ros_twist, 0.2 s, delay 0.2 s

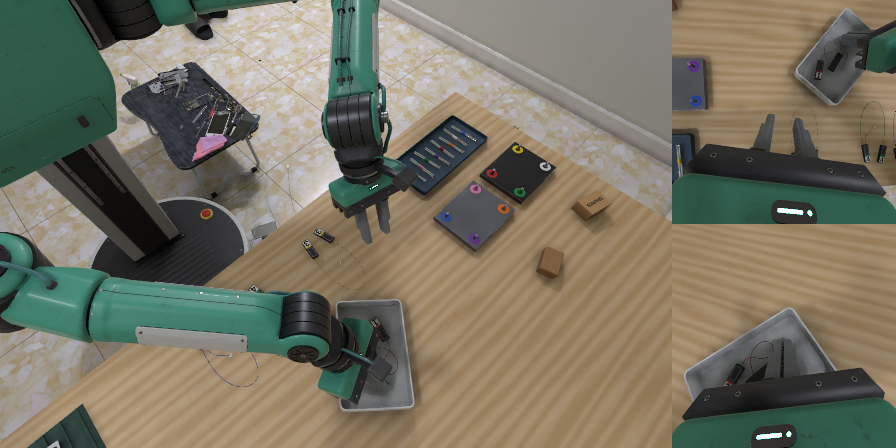R 808 213 24, 52 29 -80, 48 -88 0, 2. L 625 361 112, 39 -6 -92, -14 -99 0, 28. Camera 837 100 691, -40 32 -86, 65 76 -1

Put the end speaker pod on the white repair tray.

right_twist: {linear: {x: 0.000, y: 0.000, z: 0.000}, angular: {x: 0.00, y: 0.00, z: 0.00}}
right_gripper: {position: 0.018}
left_twist: {linear: {x: 0.000, y: 0.000, z: 0.000}, angular: {x: 0.00, y: 0.00, z: 0.00}}
left_gripper: {position: 0.028}
